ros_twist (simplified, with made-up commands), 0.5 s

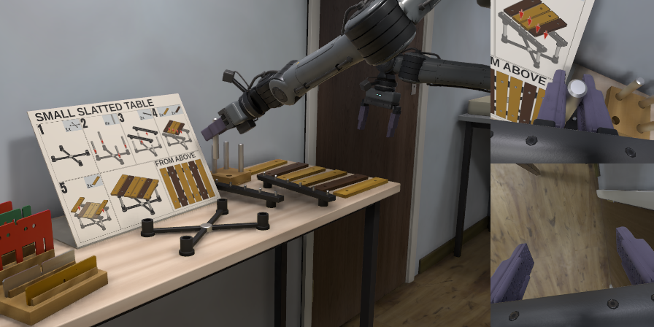R 395 -223 111, 14 8 -99, 96 -25 11, 94. L 647 316 165, 83 5 -56, 6 -100 0, 18. Base. Camera -108 1428 415, 49 -84 -24, -86 -51 0

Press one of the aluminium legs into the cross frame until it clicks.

right_twist: {linear: {x: 0.000, y: 0.000, z: 0.000}, angular: {x: 0.00, y: 0.00, z: 0.00}}
right_gripper: {position: 0.094}
left_twist: {linear: {x: -0.025, y: 0.239, z: 0.013}, angular: {x: 0.00, y: 0.00, z: 0.26}}
left_gripper: {position: 0.000}
cmd_vel: {linear: {x: 0.000, y: 0.000}, angular: {z: 0.000}}
